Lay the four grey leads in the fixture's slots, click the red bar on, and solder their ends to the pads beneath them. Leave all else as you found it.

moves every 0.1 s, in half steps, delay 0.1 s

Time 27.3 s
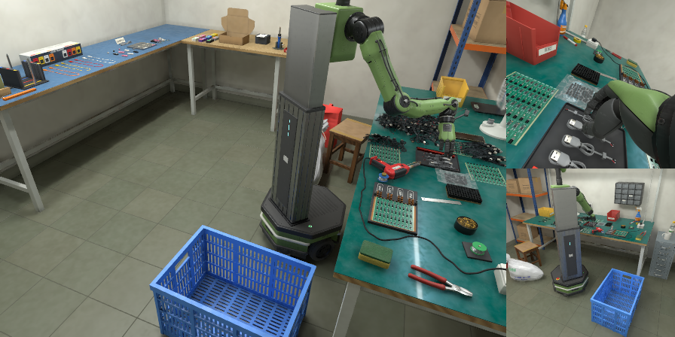C533 R730694595515598491461498408016t515531624i524563625m506563625r490540566e661639605

R502544498506500507500
R502534498505500505500
R500526500503500503500
R500514502502500502500
hold
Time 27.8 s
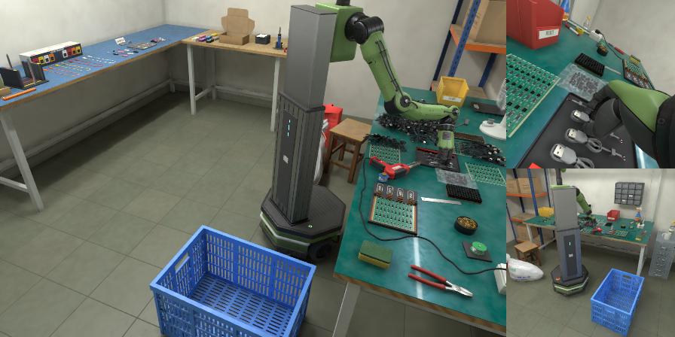C533 R730703595510599495461500408015t515531624i524563625m506561624r490540566e663640609

hold
Rm500502501
hold
Rt500505500i500495500m500497501
hold
Rt500505500i500495500m500496501
Rt501505498i499497499m500499499
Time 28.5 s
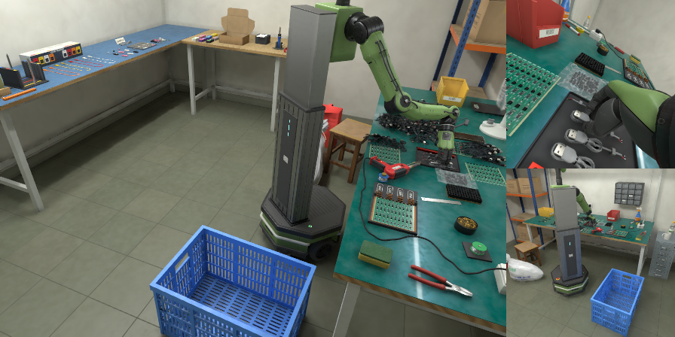C533 R730703595510599496461500408011t515533625i524560626m506559625r490540566e664640609

Rt502513495i498494497m500496497r500500497
R500502500t503520492i498491496m500493495
Rt502515495i499492497m500495498r500500497
Rt502511497i499493498m500496499r500500497
hold
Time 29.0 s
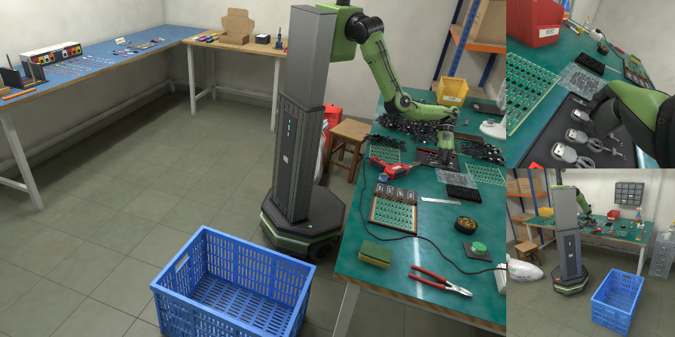C533 R730704595510599496461500408008t515536624i524559625m507558624r490541563e663640609

Rt502512496r500500497
Rt502513496i498491497m499495498r500501497
R500496500t502514495
R500482500498500498500r500501497
R500464500495500497500t503515495
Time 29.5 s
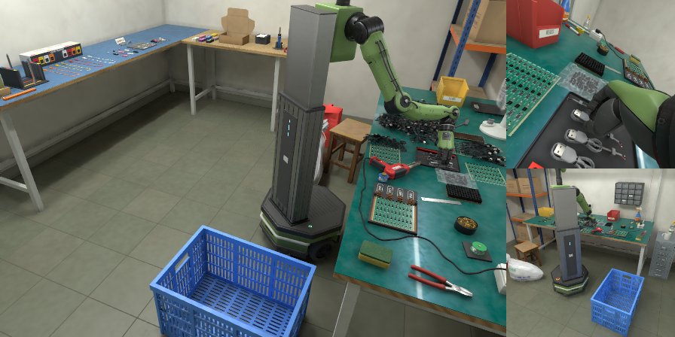C533 R730703595510599495461500408008t514536624i523559625m506557624r490541558e663640609

R498452500495500495500i499490497m500495498r500501498
R498450502495500495500r500501499
R498454500495500497500t503516495
R500464500495500497500t503516494m499494497
R500482500
